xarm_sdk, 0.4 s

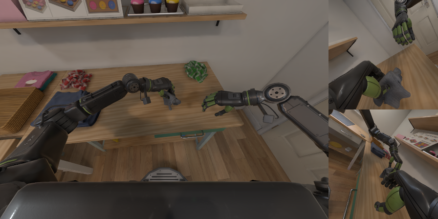R 389 -223 993, 9 29 -95, 27 91 31, 52, tips 15 13 124, 21 80 125, 4 81 126, -12 81 122, -28 82 109. L 505 -33 981, 17 -37 -91, -37 84 -41, 8, tips 18 -33 125, 19 -59 127, 2 -54 126, -12 -49 121, -28 -49 110. Base. Head 0 54. Camera 96 -2 1420, 58 0 -81, 0 -100 0
right.set_servo_cartesian([389.4, -222.7, 993.3, 162.1, 0.4, 163.2])
right.set_gripper_position(463)
right.move_thumb(14.8, 13.1, 124.5)
right.move_index(21.3, 80.2, 125.4)
right.move_middle(3.7, 80.6, 125.6)
right.move_ring(-12.4, 81.0, 121.8)
right.move_little(-27.8, 82.5, 109.0)
left.set_servo_cartesian([504.9, -33.1, 980.6, -156.0, 0.4, -155.9])
left.set_gripper_position(74)
left.move_thumb(18.3, -33.1, 124.6)
left.move_index(19.4, -58.6, 126.8)
left.move_middle(2.5, -54.2, 125.9)
left.move_ring(-12.4, -48.7, 120.9)
left.move_little(-27.8, -48.7, 109.5)
base.move(0.0, 0.0, 0.0)
head.move(-0.1, 54.4)

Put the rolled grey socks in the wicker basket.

right.set_servo_cartesian([389.4, -222.7, 993.2, 162.1, 0.4, 163.1])
right.set_gripper_position(460)
right.move_thumb(15.5, 13.3, 124.8)
right.move_index(21.7, 79.9, 125.9)
right.move_middle(3.7, 80.8, 125.7)
right.move_ring(-12.1, 81.1, 121.7)
right.move_little(-28.0, 81.9, 109.5)
left.set_servo_cartesian([507.2, 5.4, 1004.9, -156.1, 0.4, -146.6])
left.set_gripper_position(0)
left.move_thumb(20.0, -70.0, 107.6)
left.move_index(19.4, -33.6, 116.8)
left.move_middle(4.4, -42.2, 119.9)
left.move_ring(-12.1, -46.8, 120.1)
left.move_little(-27.8, -48.5, 109.5)
head.move(0.1, 54.3)
